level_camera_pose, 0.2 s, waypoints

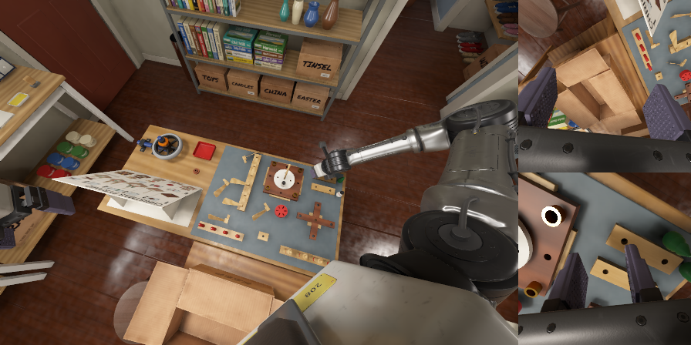R 274 741 304, -10 98 18, 93 3 36, 43. L -416 331 37, 0 100 0, 82 0 57, 94. Base. Head -35 68. Camera 833, 0 93 38, 100 0 0
R568685326490598518593503536043 L396583259500600500582500557094 B500500500 E500500

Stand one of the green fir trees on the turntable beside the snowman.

R578686332498600498595502531043
